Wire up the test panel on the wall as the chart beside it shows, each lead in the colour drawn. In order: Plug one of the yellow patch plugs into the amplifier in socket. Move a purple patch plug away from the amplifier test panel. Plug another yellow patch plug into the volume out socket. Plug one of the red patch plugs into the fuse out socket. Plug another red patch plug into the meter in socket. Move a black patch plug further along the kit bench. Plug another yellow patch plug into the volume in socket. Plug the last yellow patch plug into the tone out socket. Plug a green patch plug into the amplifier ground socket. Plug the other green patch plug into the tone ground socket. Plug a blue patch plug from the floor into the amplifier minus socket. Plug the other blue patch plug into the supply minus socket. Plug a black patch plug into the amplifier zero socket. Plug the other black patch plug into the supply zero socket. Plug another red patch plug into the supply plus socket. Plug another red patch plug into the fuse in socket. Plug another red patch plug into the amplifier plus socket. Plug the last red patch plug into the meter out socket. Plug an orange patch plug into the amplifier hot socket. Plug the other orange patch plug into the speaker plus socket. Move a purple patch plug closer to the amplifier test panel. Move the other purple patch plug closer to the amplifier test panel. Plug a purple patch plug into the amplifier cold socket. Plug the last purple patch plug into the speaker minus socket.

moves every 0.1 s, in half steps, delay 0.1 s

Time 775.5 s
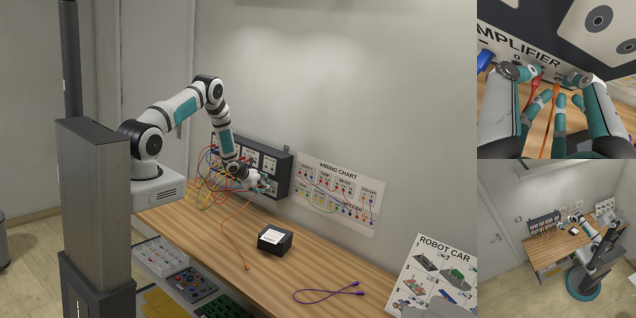C520 R548688675566562542534525409050t500448646i527492647m522529647r504509644l489492647e479562604

R513494506
Rt500499501
hold
Rt500498501
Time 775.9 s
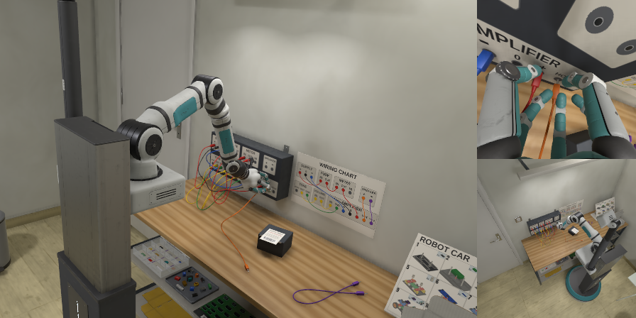C520 R548688675566562542534525410049t500449646i527492647m522529647r504509644l489492647e479562604

Rt500497500
Rt500496500
R509494501t500495500
R504494499
